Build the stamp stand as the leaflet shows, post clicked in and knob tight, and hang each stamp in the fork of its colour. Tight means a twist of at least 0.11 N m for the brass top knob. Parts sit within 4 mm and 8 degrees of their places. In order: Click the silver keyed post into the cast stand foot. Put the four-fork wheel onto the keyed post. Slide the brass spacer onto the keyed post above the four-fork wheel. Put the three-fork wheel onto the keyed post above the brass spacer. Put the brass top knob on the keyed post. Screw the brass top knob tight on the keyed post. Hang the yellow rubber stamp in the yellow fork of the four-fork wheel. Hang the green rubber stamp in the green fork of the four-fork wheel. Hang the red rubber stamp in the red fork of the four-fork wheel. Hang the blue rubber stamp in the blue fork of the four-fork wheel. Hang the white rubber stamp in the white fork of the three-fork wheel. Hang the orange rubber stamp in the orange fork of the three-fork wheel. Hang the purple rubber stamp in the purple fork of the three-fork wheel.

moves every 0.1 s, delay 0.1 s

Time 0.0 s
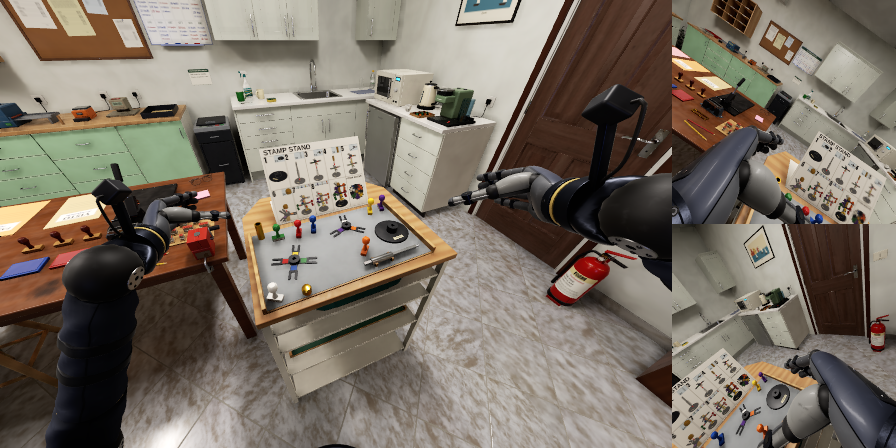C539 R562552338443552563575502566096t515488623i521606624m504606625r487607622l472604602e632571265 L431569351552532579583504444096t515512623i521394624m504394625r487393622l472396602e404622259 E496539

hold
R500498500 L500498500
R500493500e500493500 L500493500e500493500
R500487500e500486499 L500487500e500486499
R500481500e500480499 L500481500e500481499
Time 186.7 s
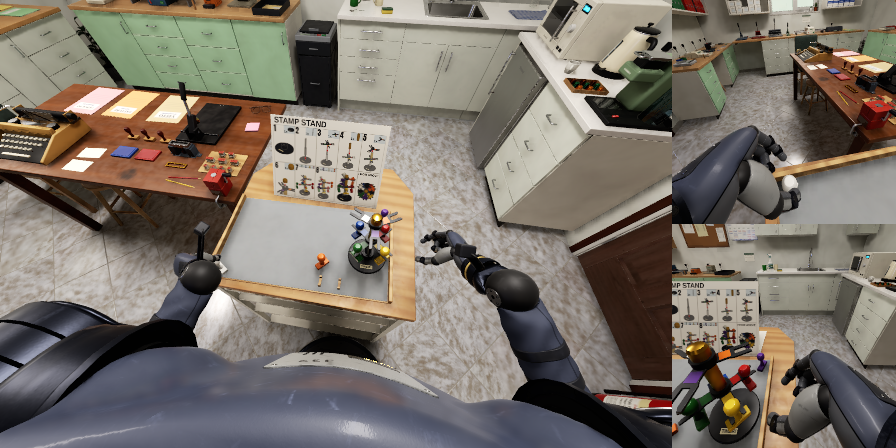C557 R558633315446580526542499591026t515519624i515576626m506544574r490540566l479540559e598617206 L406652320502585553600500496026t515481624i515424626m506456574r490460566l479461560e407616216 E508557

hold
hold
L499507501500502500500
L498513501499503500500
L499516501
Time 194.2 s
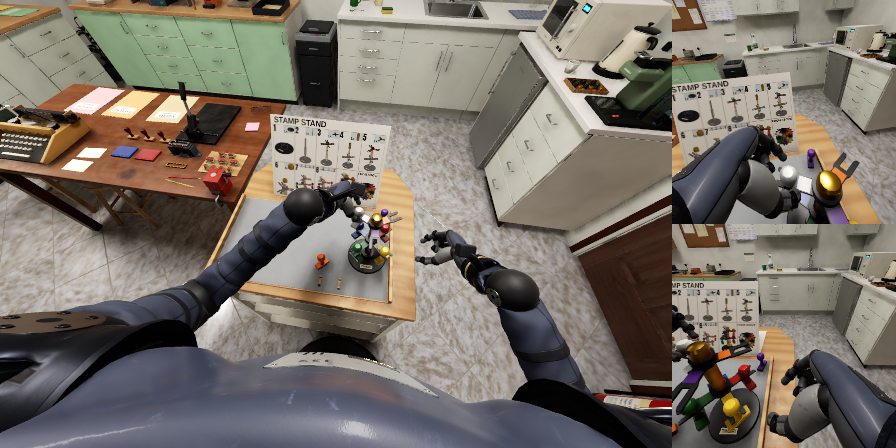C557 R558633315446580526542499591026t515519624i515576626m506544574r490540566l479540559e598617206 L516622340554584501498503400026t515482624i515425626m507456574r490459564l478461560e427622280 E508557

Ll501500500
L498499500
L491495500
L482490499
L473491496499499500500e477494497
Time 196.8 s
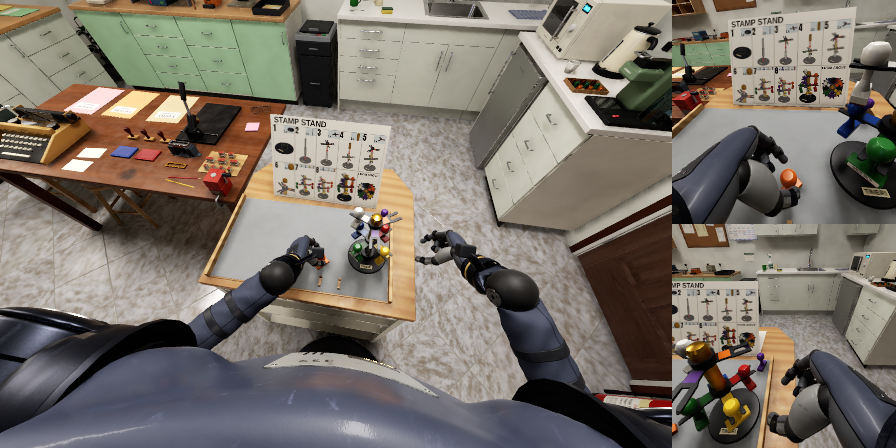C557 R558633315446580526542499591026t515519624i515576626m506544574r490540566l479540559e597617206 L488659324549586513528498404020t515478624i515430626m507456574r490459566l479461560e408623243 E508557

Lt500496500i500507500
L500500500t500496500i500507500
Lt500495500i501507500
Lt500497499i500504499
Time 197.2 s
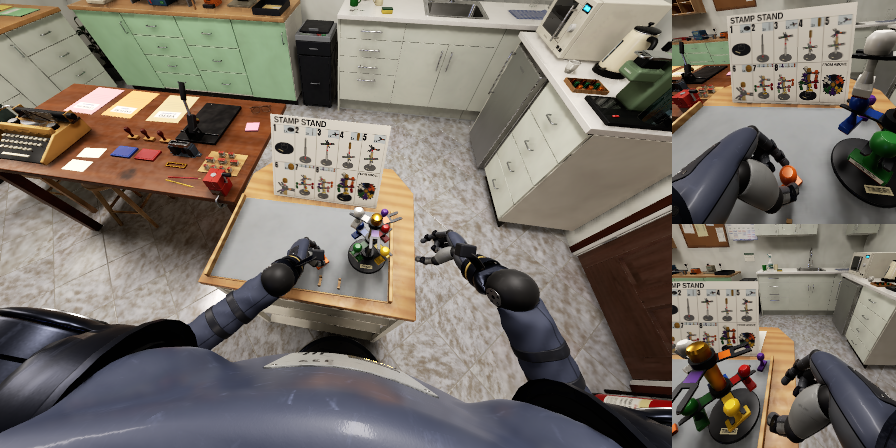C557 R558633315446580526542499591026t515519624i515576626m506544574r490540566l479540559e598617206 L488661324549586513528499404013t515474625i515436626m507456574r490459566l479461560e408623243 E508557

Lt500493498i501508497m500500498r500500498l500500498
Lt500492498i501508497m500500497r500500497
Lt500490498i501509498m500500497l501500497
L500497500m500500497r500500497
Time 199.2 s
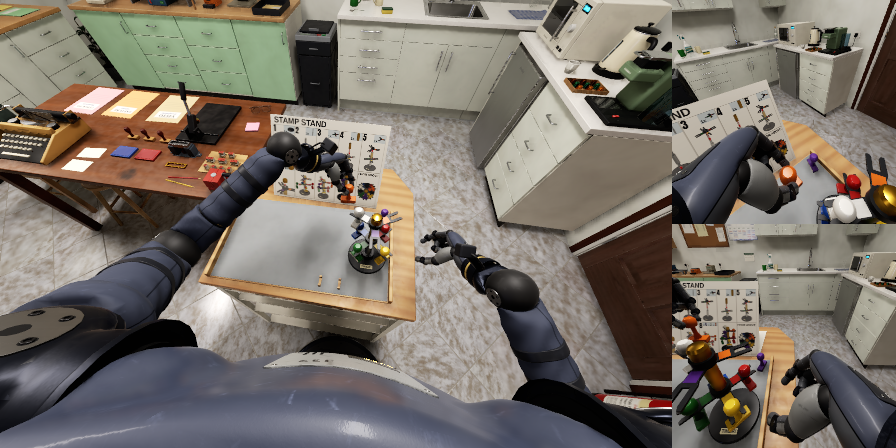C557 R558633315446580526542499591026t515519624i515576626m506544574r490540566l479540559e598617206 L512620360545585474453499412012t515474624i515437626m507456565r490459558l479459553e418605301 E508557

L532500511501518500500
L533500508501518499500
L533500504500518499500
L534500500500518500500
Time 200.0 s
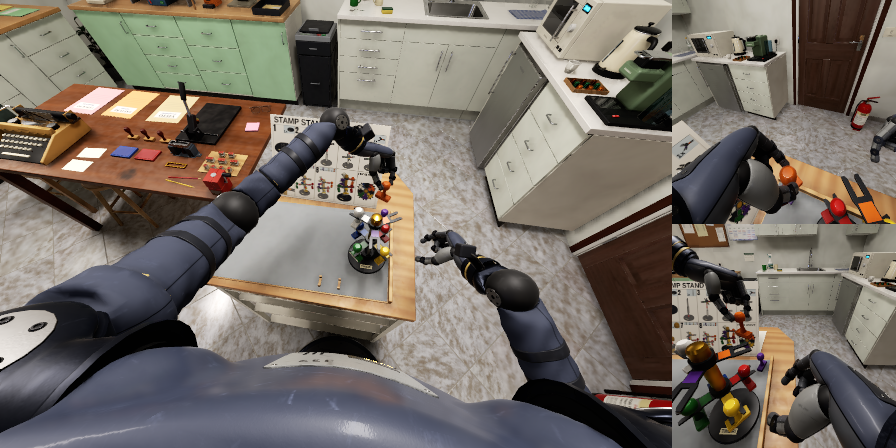C557 R558633315446580526542499591026t515519624i515576626m506544574r490540566l479540559e597617206 L537620362527585456415499447012t515474624i515437626m507456565r490459558l479459553e449593316 E508557

L524499481500518499500
L522500478500518499500e525486503
L521500475500518500500e521482504
L518500474500518500500e519482503
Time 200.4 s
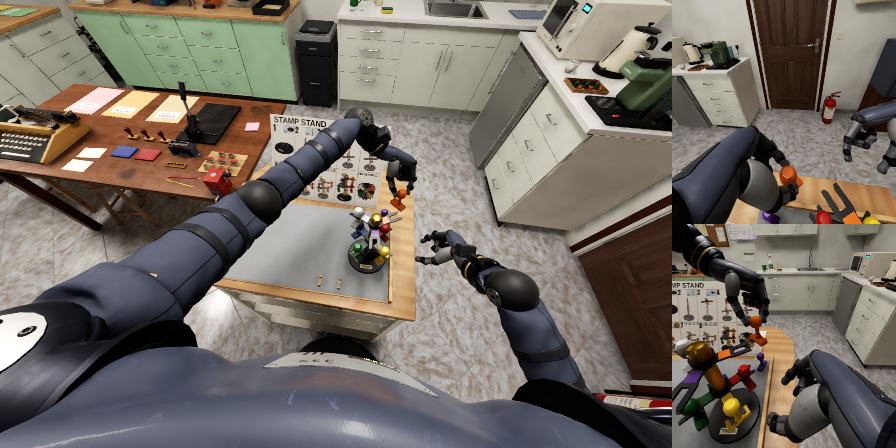C557 R558633315446580526542499591026t515519624i515576626m506544574r490540566l479540559e597617206 L549620353513585449403500475012t515473624i515437626m507456565r490459558l479459553e462587317 E508557

L512500474500516500500e512488501
L505501477500513500500e503494500
L495501483e490500503
L487501490500502500500e480503504
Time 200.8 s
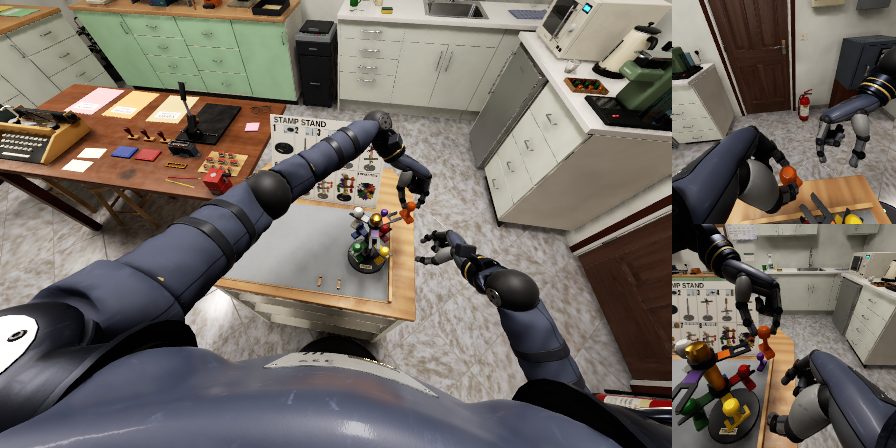C557 R558633315446580526542499591026t515519624i515576626m506544574r490540566l479540559e597617206 L552620343502585448400500496012t515473624i515437626m507456565r490459558l479459553e468582318 E508557

L489501496e485502503
L496500499e495500502
hold
L501500500
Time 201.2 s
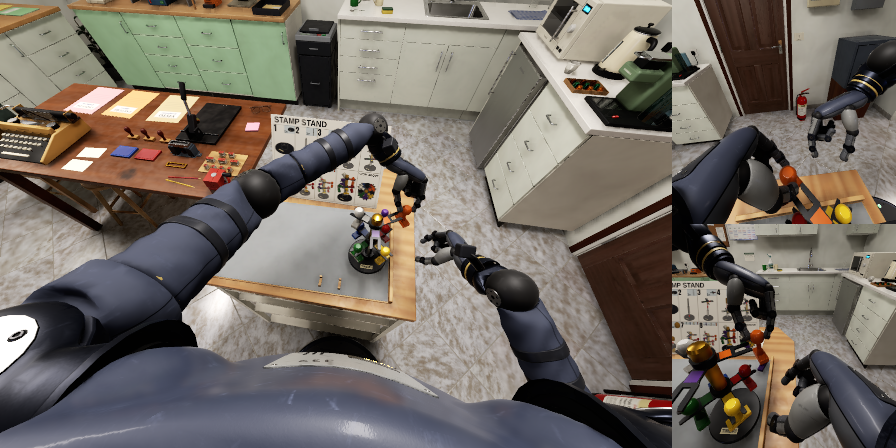C557 R558633315446580526542499591026t515519624i515576626m506544574r490540566l479540559e598617206 L550621341502585448400500497012t515473624i515437626m507456565r490459558l479459553e463582320 E508557

L500500499500501500500
L495500498499502499500
L491500497499503498500
L488500496
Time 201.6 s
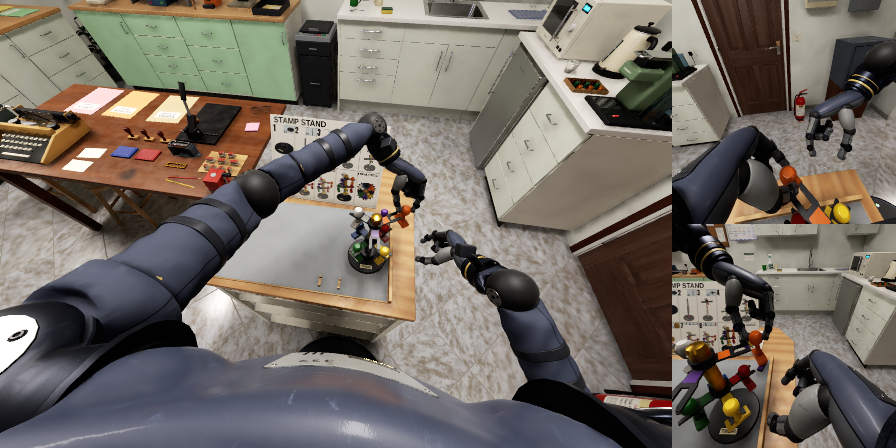C557 R558633315446580526542499591026t515519624i515576626m506544574r490540566l479540559e597617206 L548621340501585447400501499012t515473624i515437626m507456565r490459558l479459553e462582320 E508557

L487500495
L486500494
L487500494
L491502496
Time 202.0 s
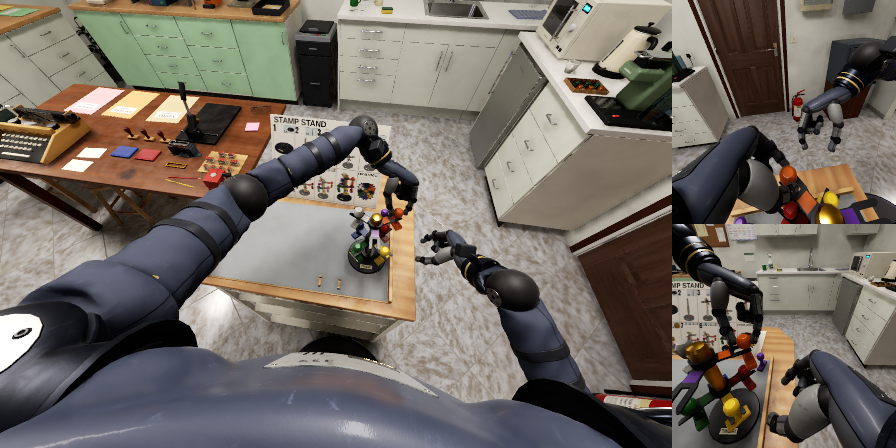C557 R558633315446580526542499591026t515519624i515576626m506544574r490540566l479540559e597617206 L543621338501585447400502500012t515473624i515437626m507456565r490459558l479459553e455585320 E508557

L495503497
L498503498
hold
L500500500500501500500
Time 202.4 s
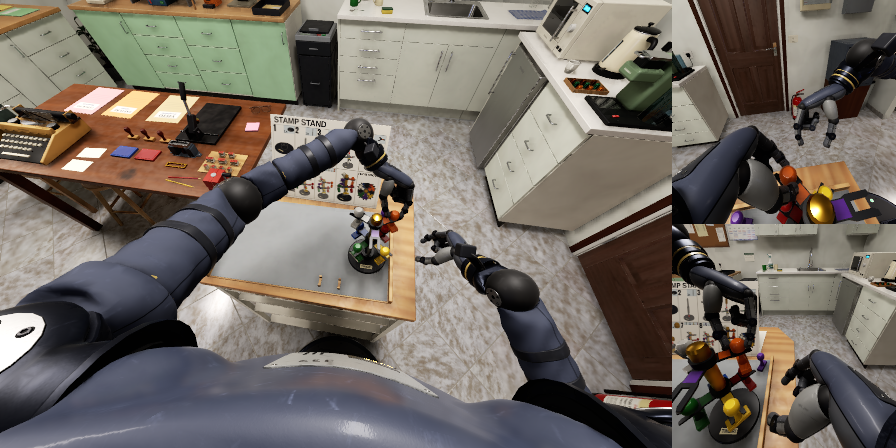C557 R558633315446580526542499591026t515519624i515576626m506544574r490540566l479540559e598617206 L541622337501585447400502500012t515473624i515437626m507456565r490459558l479459553e452587319 E508557

hold
hold
Lt500494499i501507498r500499500l500499499
Lt500498500i500503500l500499500
Lt500501500i500499500r500501500l500501500
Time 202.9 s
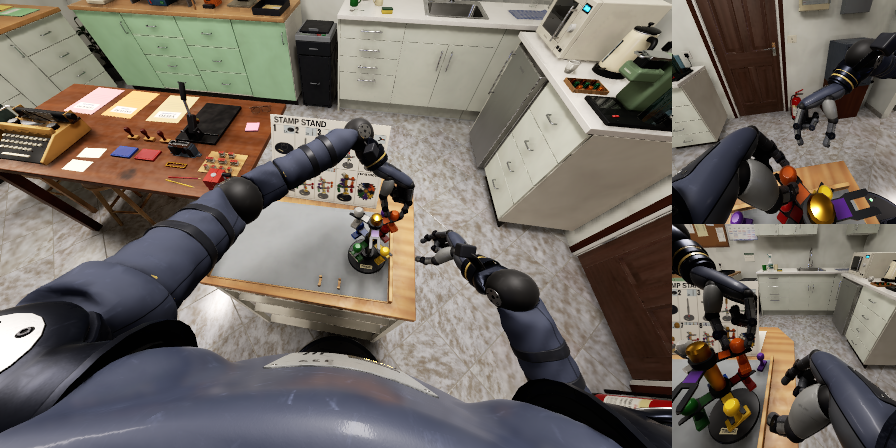C557 R558633315446580526542499591026t515519624i515576626m506544574r490540566l479540559e598617206 L541622337501585447400502501012t515474624i515437626m507456565r490459558l478459553e453587319 E508557

Lt500502500i500498500r500501500l500501501
Lt500503499i500497499
Lt500504500i499496500
Lt500509500i500488500m500501503r500500502l501501502
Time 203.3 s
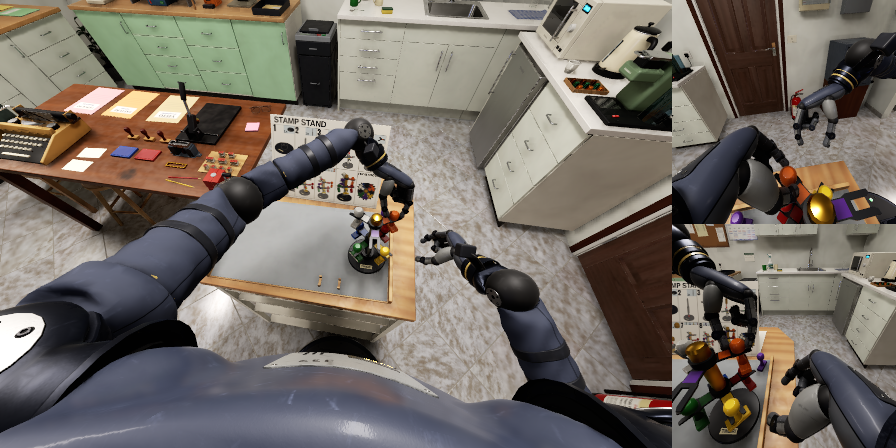C557 R558633315446580526542499591026t515519624i515576626m506544574r490540566l479540559e597617206 L541622337501585447400502501015t515476624i515435626m507456565r490459558l478460553e453586319 E508557

Lt500505500i500490499m500502504r500499504l501502503
Lt500502500m499500507r500500504l501502503
Li500499500m499500506r500500504l501501503
Lr500500503
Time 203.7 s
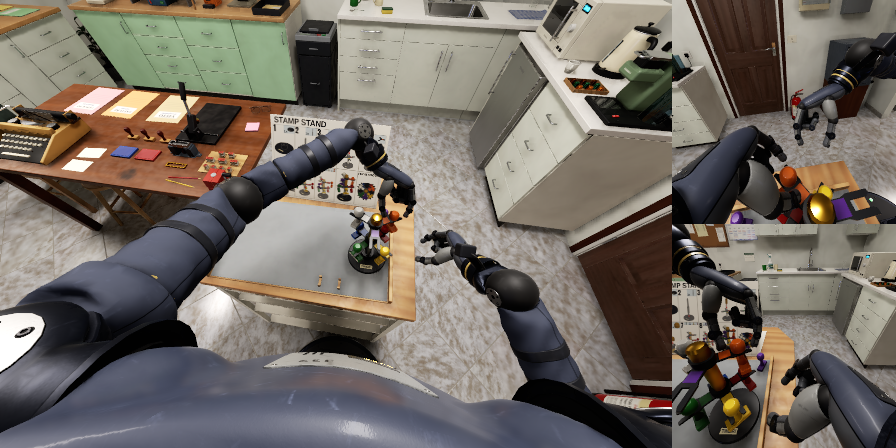C557 R558633315446580526542499591026t515519624i515576626m506544574r490540566l479540559e597617206 L541622337501585447400502501026t515482624i515425625m507457569r490459561l479462556e453586319 E508557

Lm500500502r500500502
Lr500500502l500500501
hold
Lr500500502l500499501
R501500500 L500500501
R509497500500500501500 L499495509l500499501
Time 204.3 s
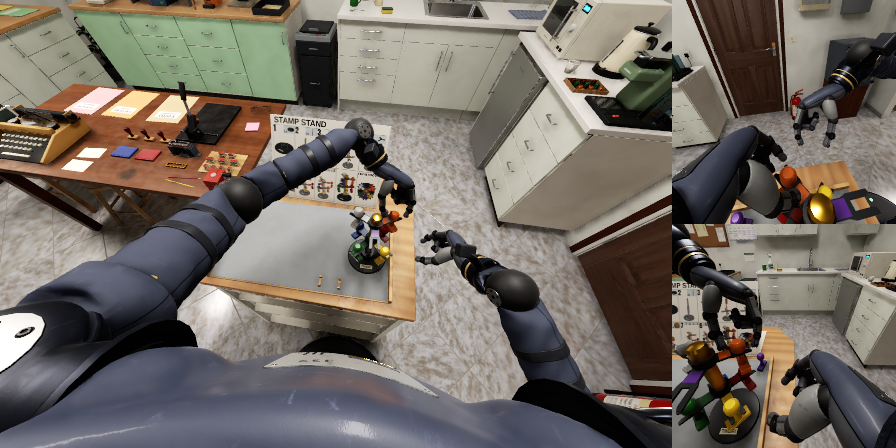C557 R558633315446580526542499591026t515519624i515576626m506544574r490540566l479540559e597617206 L541622337501585447400502501026t515482624i515425626m506457574r490459566l479461559e453586319 E508557

R519494501500501502500 L499489519500499500500
R528492501501501504500 L500487527500497500500
R533491501501501505500 L500491530500494500500
R533491501501501504500 L500501524500489500500
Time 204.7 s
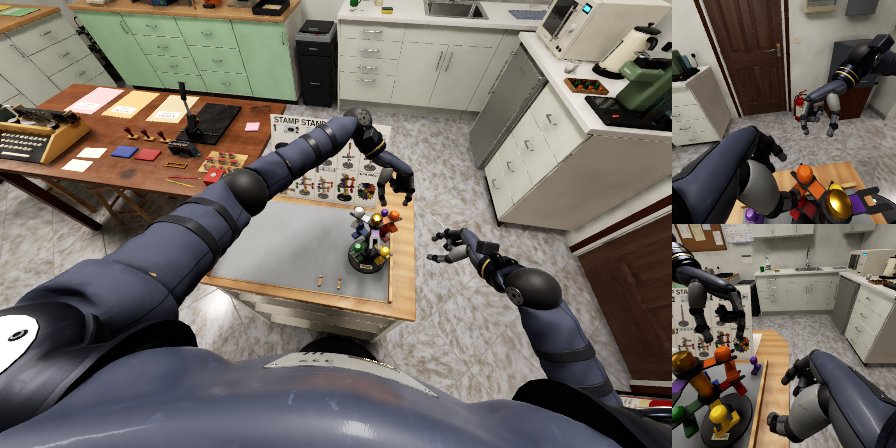C557 R566630316443578527543500590026t515519624i515576626m506544574r490540566l479540559e603613205 L541618346503585447400502498026t515482624i515425626m506457574r490459566l479461560e456582321 E508557

R528491501501501503500 L500512516501484500500
R520493501501501502500 L499517512501483500500
R513495501501500501500 L499517511500482500500
R507498500 L501518510500482500500e484510496
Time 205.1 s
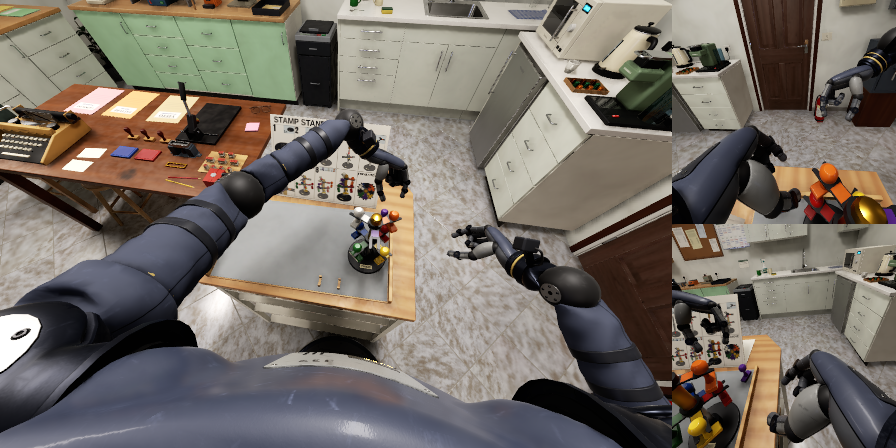C557 R577627316440575529544500590026t515519624i515576626m506544574r490540566l479540559e610606202 L541623353514585449403501476026t515482624i515425626m506457574r490459566l479461560e454584320 E508557

L501519510500482500500
L501518510500483500500
L501518510500483501500
L500517511501482501500
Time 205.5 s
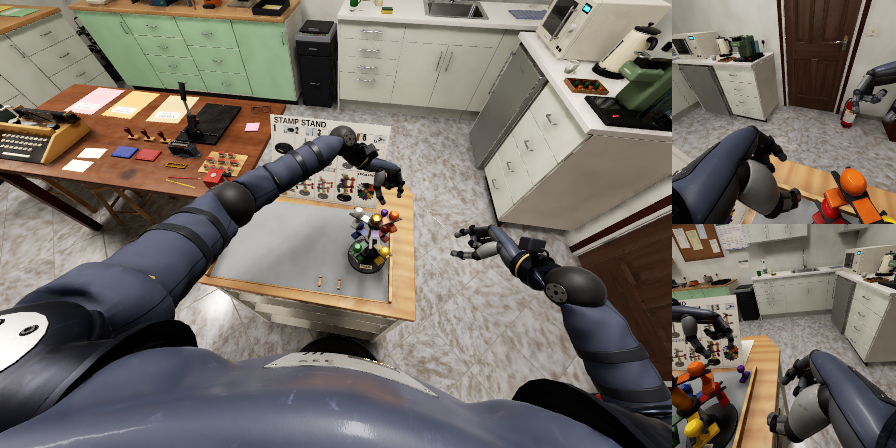C557 R578627316440575529544500590026t515519624i515576626m506544574r490540566l479540559e611605202 L542631358526585454413501451026t515482624i515425626m506457574r490459566l479461560e448589318 E508557

L500518510501482500500
L501518510500482500500
L501519510500483501500
L502517510500483500500
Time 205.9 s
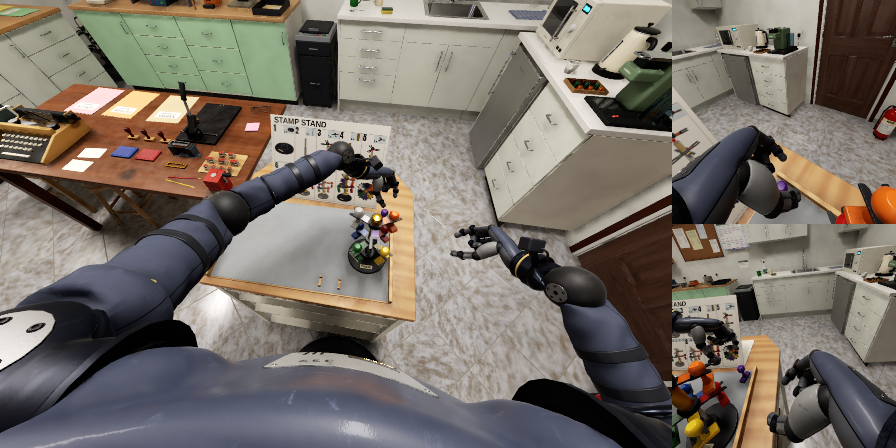C557 R578627316440575529544500590026t515519624i515576626m506544574r490540566l479540559e611605202 L543638363537585462428500430026t515482624i515425626m506457574r490459566l479461560e445593316 E508557

L501518509500483500500
L501520508500485500500
L501522507500488500500
L501521504500493500500e504506496
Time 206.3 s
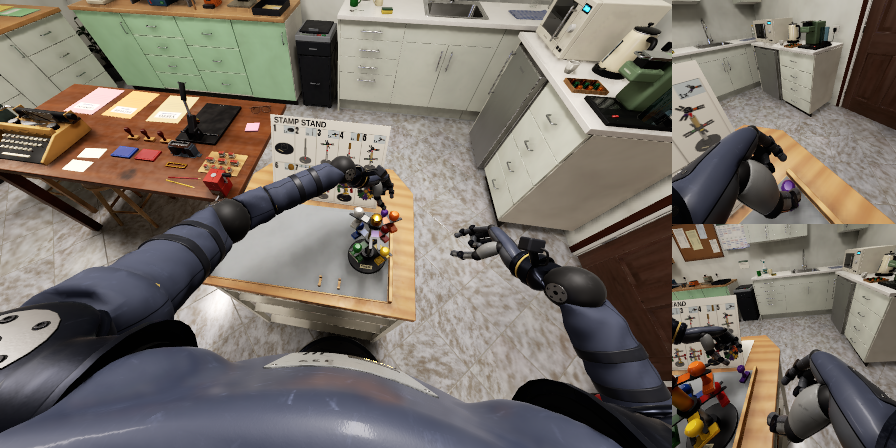C557 R578627316440575529544500590026t515519624i515576626m506544574r490540566l479540559e611605202 L544647367544585471446500416026t515482624i515425626m506457574r490459566l479461560e444596314 E508557

Re502498500 L500517501
L500510500
hold
R499500499500500501500
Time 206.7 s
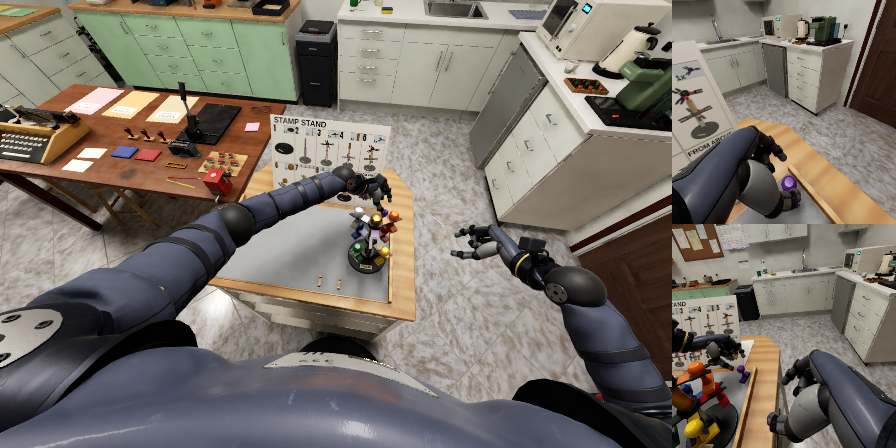C557 R578627316440575529544500590026t515519624i515576626m506544574r490540566l479540559e612604202 L544653368546585473450500414026t515482624i515425626m506457574r490459566l479461560e446598312 E508557

hold
R500500500
L500501500
L500509500500499501500
L500518500t500496500i500506500
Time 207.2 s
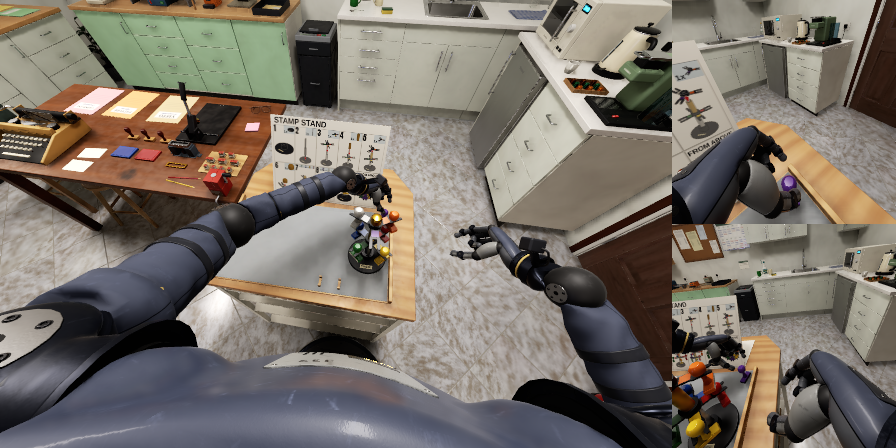C557 R578627316440574529544501590026t515519624i515576626m506544574r490540566l479540559e612604202 L544653368545585473450500414026t515482624i515425626m506457574r490459566l479461560e446598312 E508557

L499521500500499501500t500495500i500507500
L499517500t500495500i500508499
L500510500t500495500i500508499
Lt500496500i500507500
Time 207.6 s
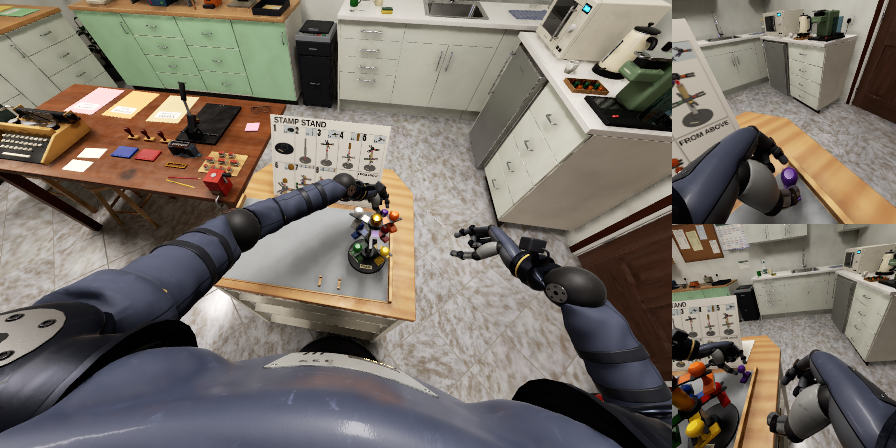C557 R578627316440574529544501590026t515519624i515576626m506544574r490540566l479540559e612604202 L544660368545586474451499413018t515477624i515431626m506457574r490459566l479461560e449600311 E508557

Lt500496500
Lt500495500
Lt500496499i500504498
Lt500493498i501508497m500500498r500500497l500500498
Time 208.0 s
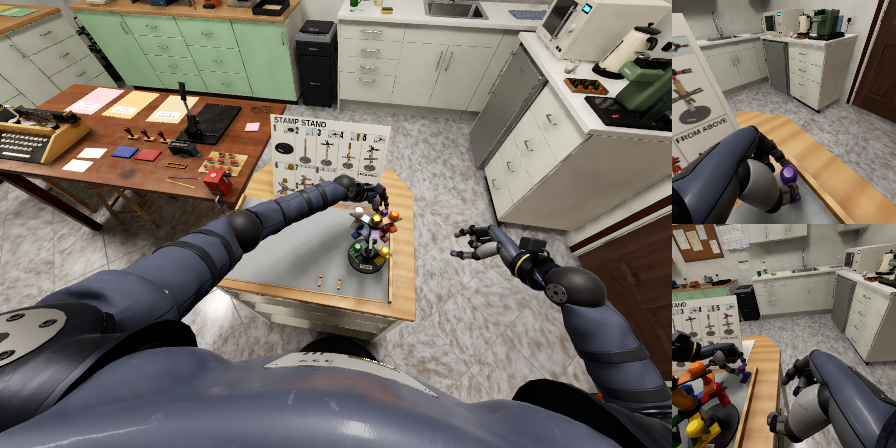C557 R578627316440574529544501590026t515519624i515576626m506544574r490540566l479540559e612604202 L544661368545586474451499413013t515474625i515436626m506457574r490459566l479461560e450601310 E508557

Lm500500497l501500497
Lt500492498i501508498m500500497r500500497
L499498500t501492498m500500497r500500497l501499497
L498488499m500500497r500500497
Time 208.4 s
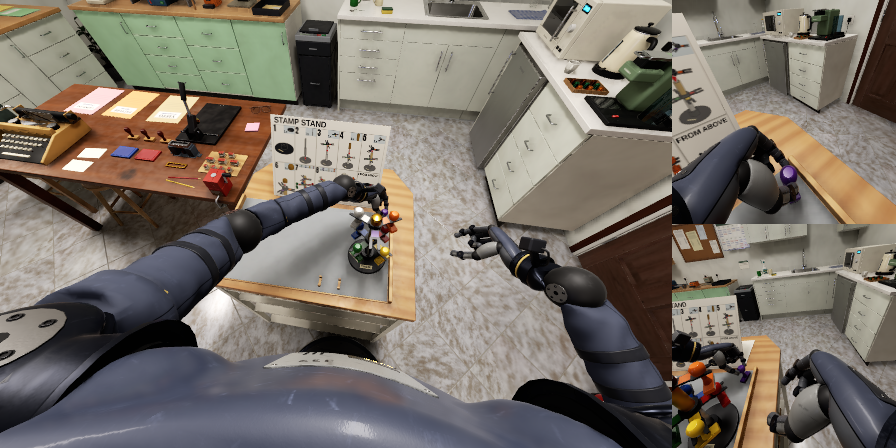C557 R578627316440574529544501590026t515519624i515576626m506544574r490540566l479540559e612604201 L544661368545586474451499413012t515474624i515437625m506457572r490459564l479461557e450601310 E508557

L494476498500498500500
L482470493500495500500m500500497r500500497l500500498
L467471489500491500500
L458472485500489499500m500500497l500499498
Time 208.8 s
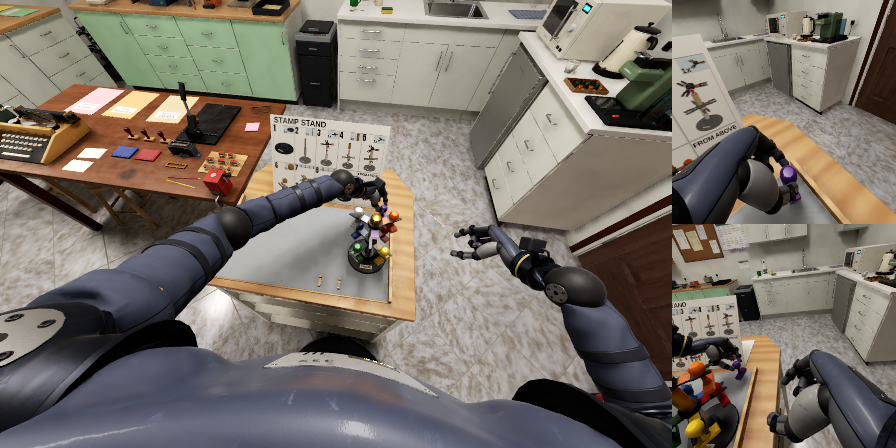C557 R578627316439574529544501590026t515519624i515576626m506544574r490540566l479540559e611604201 L540653367545586476454499411011t515473624i515437625m506457568r490459560l479460554e441600311 E508557

L455473484500488499500m500499498r500499498
L454475483499488500500
L455475483499488500500e454497483
L456475482499488500500e457495482
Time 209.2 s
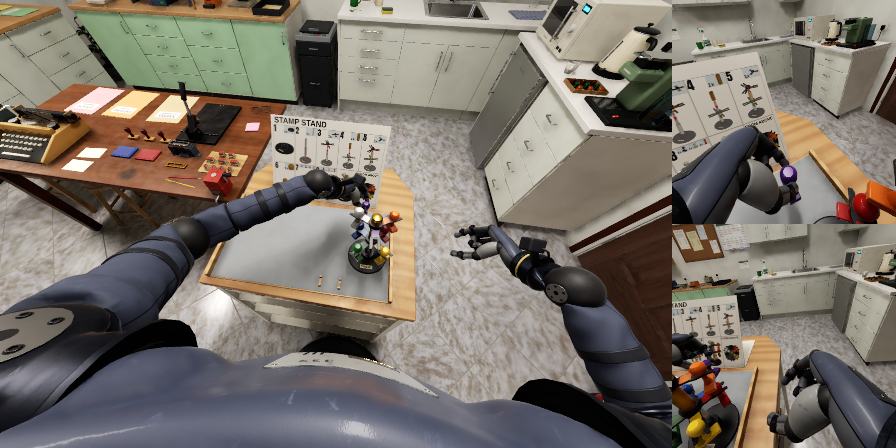C557 R578627316440574529544501590026t515519624i515576626m506544574r490540566l479540559e612604202 L525643362549586484468500405012t515473624i515437625m506456565r490459558l479459553e420601305 E508557

L457475481499487500500e460494480
L461475475500485500500
L467475468500484500500
L480479461499483500500
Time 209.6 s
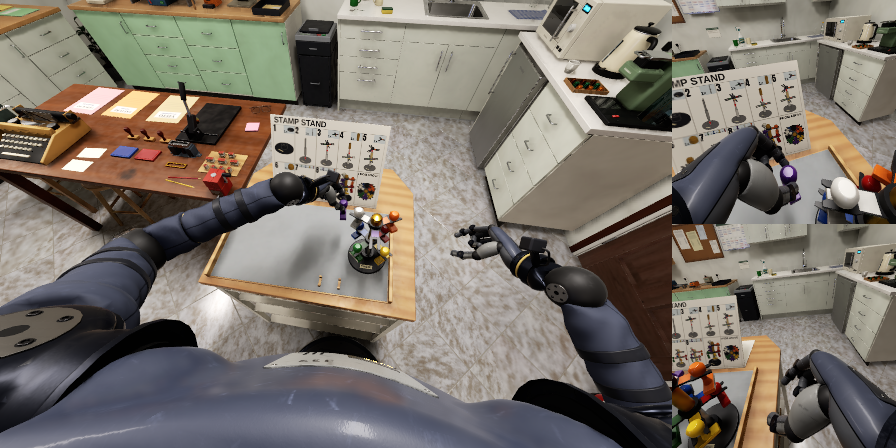C557 R578626316440574529544501590026t515519624i515576626m506544574r490540566l479540559e612604201 L506631354552585493487500401012t515473624i515437625m506456565r490458558l479459552e403599296 E508557

L494483457499482500500
L509488453499482501500e521523494
L520492452499483501500e538529499
L527496453500484500500e552533499
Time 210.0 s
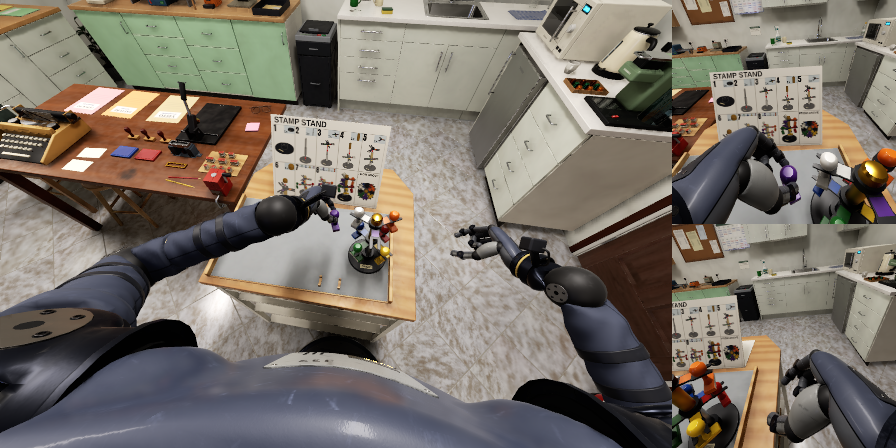C557 R578626316440574529544501590026t515519624i515576626m506544574r490540566l479540559e612604202 L500622335552585509516500401012t515473624i515437625m506456565r490458558l479459552e403605290 E508557

L531498454500485500500e561533497
L531499457499487501500e564528494
L530499459499488501500e564528481
L530500464500489500500e567537446
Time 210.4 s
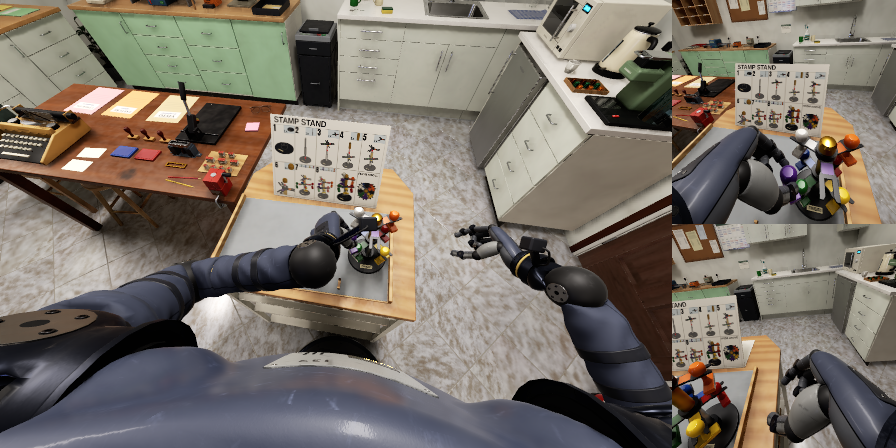C557 R578626316440574529544501590026t515519624i515576626m506544574r490540566l479540559e612604202 L511620317549585520538500407012t515473624i515437625m506456565r490458558l479459552e426617288 E508557

L529500469500489500500e565535426
L521500482499491501500e548519440
L512501501e525507467
L504503511500499500500e508503486
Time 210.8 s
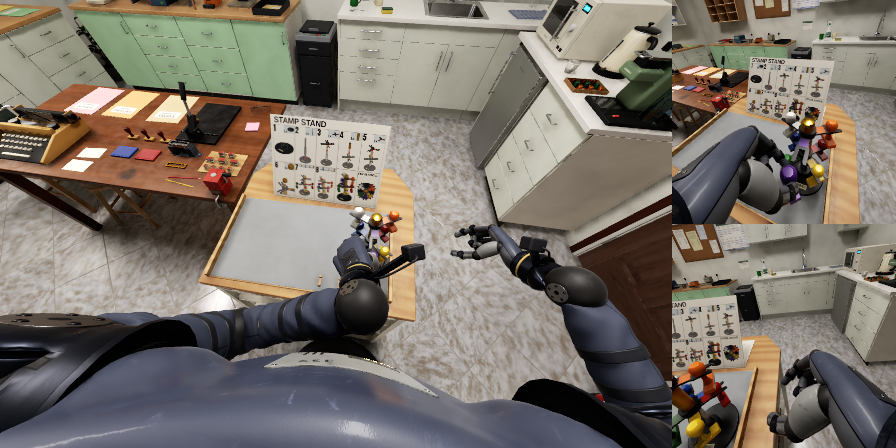C557 R578626316440574529544501590026t515519624i515576626m506544574r490540566l479540559e611604202 L522620305545585527552499414012t515473624i515437625m506456565r490458558l479459552e450630265 E508557

Le502501495
hold
hold
hold
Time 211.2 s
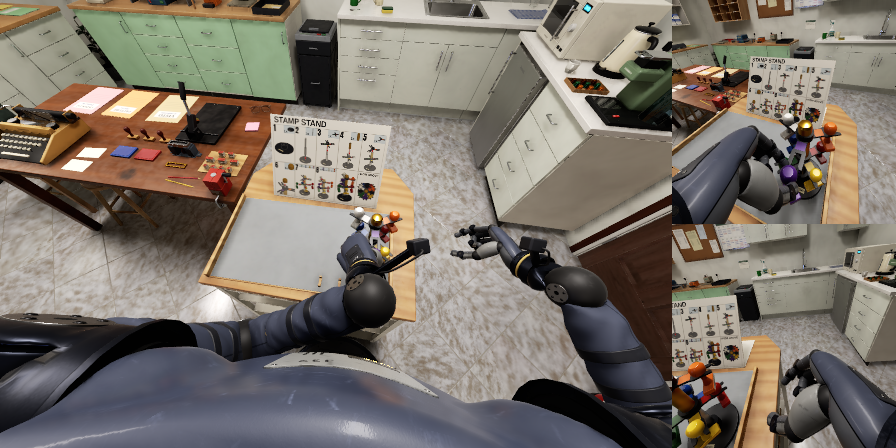C557 R578626316440574529544501590026t515519624i515576626m506544574r490540566l479540559e612604201 L523621307545585527553499415012t515473624i515437625m506456565r490458558l479459552e453630261 E508557

hold
L501500507
L502500513500501501500
L502500515
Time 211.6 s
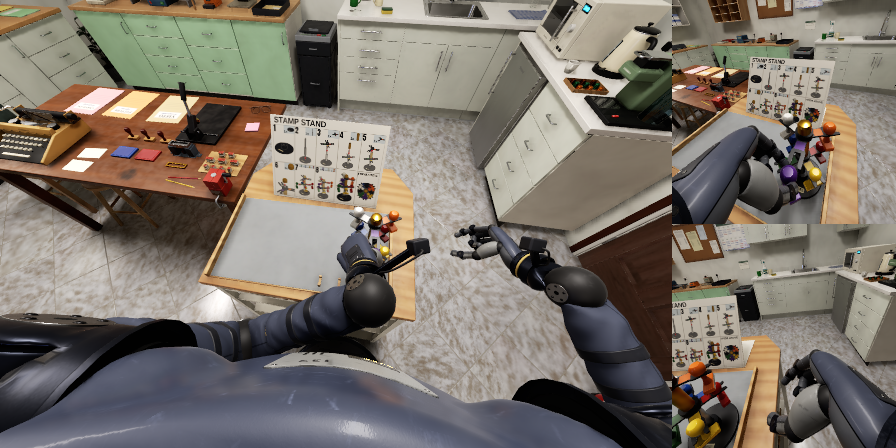C557 R578626316440574529544501590026t515519624i515576626m506544574r490540566l479540559e612604202 L523621308545585527553499415012t515473624i515437625m506456565r490458558l479459552e453630262 E508557

L502500515
L502500514
L501500513
L500501510
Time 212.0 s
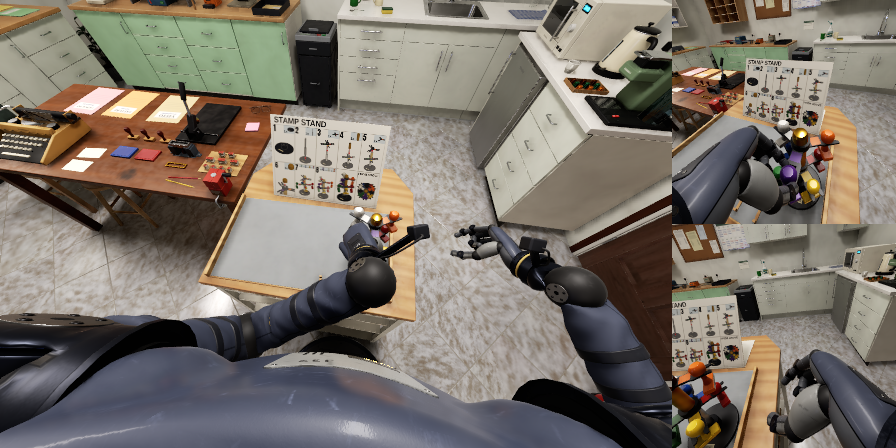C557 R578626316440574529544501590026t515519624i515576626m506544574r490540566l479540559e612604202 L524621314544586527552500414012t515473624i515437625m506456565r490458558l479459552e454629264 E508557

L500503506
hold
L499501500
hold
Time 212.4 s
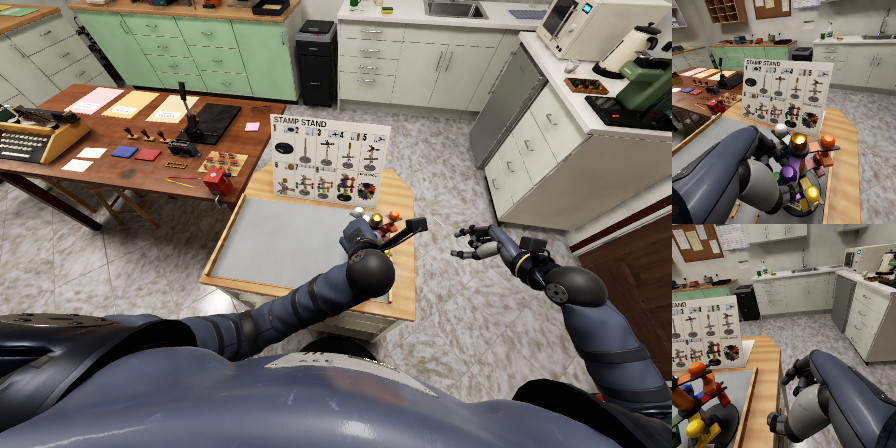C557 R578626316440574529544501590026t515519624i515576626m506544574r490540566l479540559e612604201 L524622318544586527552500414012t515473624i515437625m506456565r490458558l479459552e454629265 E508557

hold
L500500500t500494499i501506499r500499500
Lt500498500i500502500r500499500
Lt500501500i500499500r500501500
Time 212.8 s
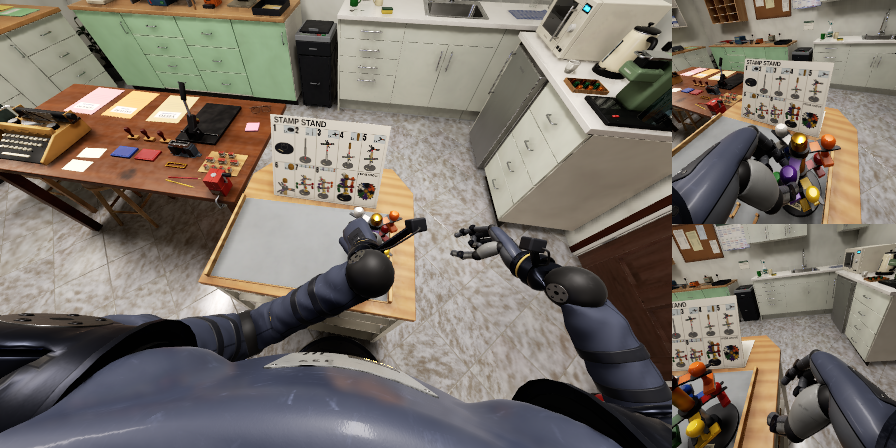C557 R578626316440574529544501590026t515519624i515576626m506544574r490540566l479540559e612604202 L524622318544586527552500414012t515474624i515437626m506456565r490458558l479459552e454629265 E508557

Lt500502500i500498500r500501500
Lt500503500i500497500
L500500500t500504500i500496500
Lt500507500i500491500m500501503r500500503l500502502
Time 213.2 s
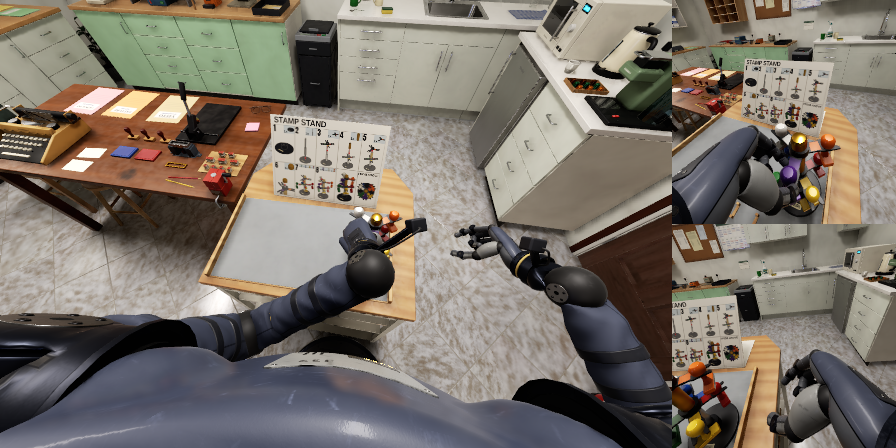C557 R578626316440574529544501590026t515519624i515576626m506544574r490540566l479540559e612604202 L524622318544586527552500414016t515476624i515434626m506456565r491459558l479459552e454629265 E508557

Lt500505500m500501505r500501504l501502503
Li500494500m500500506l500501505
Lm500500506l500500504
Lr499500502
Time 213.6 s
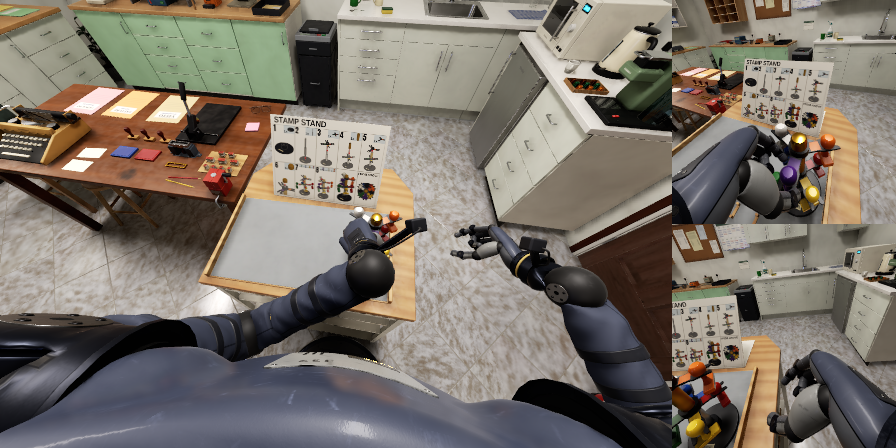C557 R578626316440574529544501590026t515519624i515576626m506544574r490540566l479540559e612604202 L524622318544586527552500414025t515481624i515426626m506456571r491460562l479461556e454629265 E508557

Ll500500502
Lm500500501r500500502
Lr500500502
Lr500500502
Lr500500502
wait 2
L499501500501501497500
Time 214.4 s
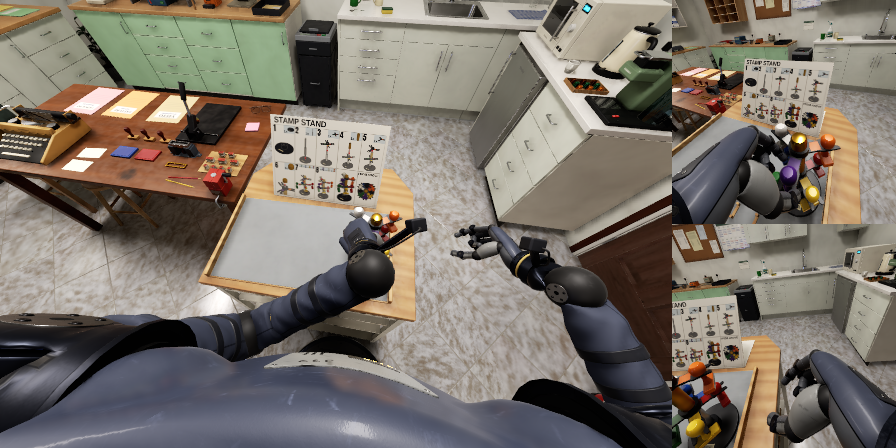C557 R578626316440574529544501590026t515519624i515576626m506544574r490540566l479540559e612604202 L524622318544586527552500414026t515482624i515425626m506457574r490460566l478461559e454629265 E508557

L499501500503503494500
L498501500505506491500e473502496
L497502499507507488500
L497502499507507487500
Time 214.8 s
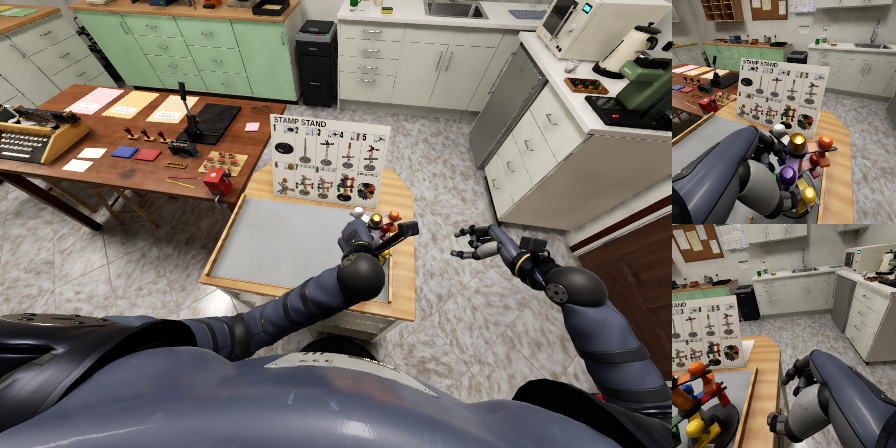C557 R578626316440574529544501590026t515519624i515576626m506544574r490540566l479540559e612604202 L524622318550582528549500413026t515482624i515425626m506457574r490460566l478461559e447630264 E508557

L497502500506508486500
L498502500506508486500
L498502500506507486500
L498502500505506488500
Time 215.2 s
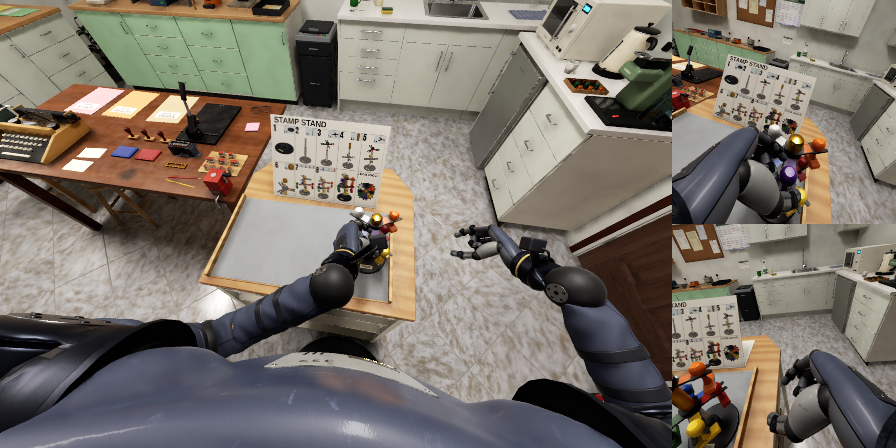C557 R578626316440574529544501590026t515519624i515576626m506544574r490540566l479540559e612604202 L524623318570566528538500407026t515482624i515425626m506457574r490460566l478461559e432630260 E508557

L498502500503506490500t500496500i500505500e474494498
L498501500502504492500t500495500i500506500
L499501501502503494500t500495500i500506500
L500501500t500496500i500507500
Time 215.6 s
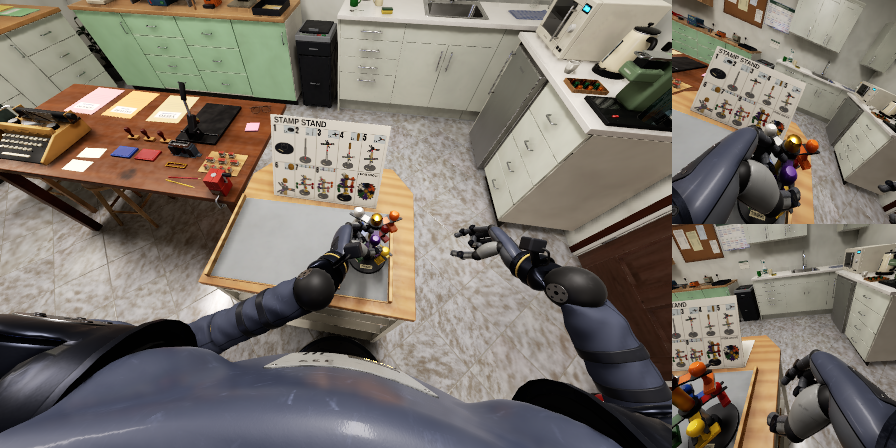C557 R578626316440574529544501590026t515519624i515576626m506544574r490540566l479540559e612604202 L524623318580554525530499405023t515480624i515427626m506457574r490460566l478461559e421628258 E508557

Lt500496500i500506500
Lt500496500i500507500
Lt500496500i500507500
Lt500499500i500503499
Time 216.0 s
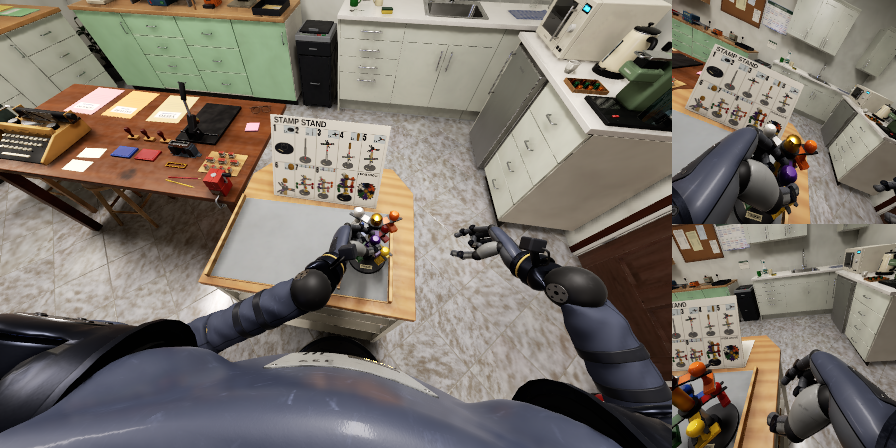C557 R578626316440574529544501590026t515519624i515576626m506544574r490540566l479540559e612604202 L524623317583551524529500404014t515475624i515435626m506457574r490460566l478461559e420627258 E508557

Lt500495499i501506498m500500499r500500499
Lt500492498i501508497m500500497r500500497l500500497
Lt501491498i501507498l501500497
Lt501491498i501508498m500500497r500500497
